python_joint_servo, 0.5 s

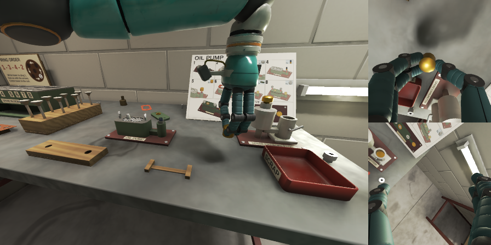R joints 61 97 -11 118 -99 96 -92, 474 -409 1133, 53 -20 -82, 52 -70 50, 126, tips 0 -75 146, 12 74 147, -12 74 147. L joints 98 12 -62 74 -105 99 84, 460 -112 899, 1 1 -100, 100 10 1, 16, tips 0 16 145, 12 -18 146, -12 -18 146. Torso joints 445. Base. Camera 197 -2 1021, 92 -1 -39, -2 -100 0
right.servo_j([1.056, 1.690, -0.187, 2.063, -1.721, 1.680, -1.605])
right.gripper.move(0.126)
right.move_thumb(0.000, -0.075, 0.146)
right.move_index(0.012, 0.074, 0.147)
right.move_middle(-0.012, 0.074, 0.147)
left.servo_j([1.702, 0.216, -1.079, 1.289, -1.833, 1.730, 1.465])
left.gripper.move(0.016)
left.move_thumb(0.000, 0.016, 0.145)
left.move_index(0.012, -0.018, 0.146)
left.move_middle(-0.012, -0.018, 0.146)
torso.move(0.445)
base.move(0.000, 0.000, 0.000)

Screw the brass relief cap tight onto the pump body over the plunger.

right.servo_j([1.058, 1.691, -0.186, 2.063, -1.720, 1.681, -1.605])
left.servo_j([1.683, 0.492, -1.065, 1.397, -1.744, 1.737, 2.278])
left.gripper.move(0.002)
left.move_thumb(0.000, -0.004, 0.135)
left.move_index(0.012, -0.002, 0.140)
left.move_middle(-0.012, -0.002, 0.140)
